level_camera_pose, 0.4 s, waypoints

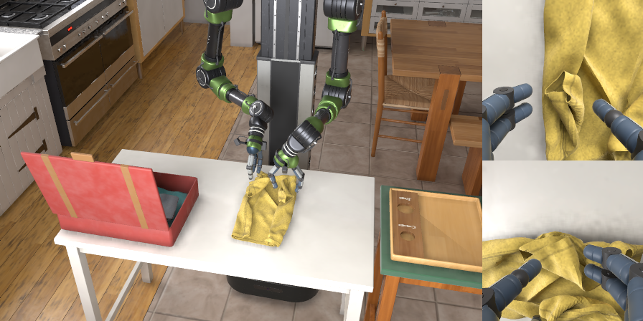R 30 1156 1630, -5 98 -20, 31 20 93, 46, tips 0 -32 145, 12 31 147, -12 31 147. L 152 1155 1538, 3 100 -7, -97 5 24, 65, tips 0 42 145, 12 -41 146, -12 -41 146. Base. Camera 1232, -1 56 83, 100 1 0
R508789657495598480531520593046t500500500i500500500m500500500 L538789634503600493403505524065t500500500i500500500m500500500 B500500500

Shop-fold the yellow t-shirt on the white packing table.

R507800653497599489537511592046m500501500 L538799635499600495403500524065
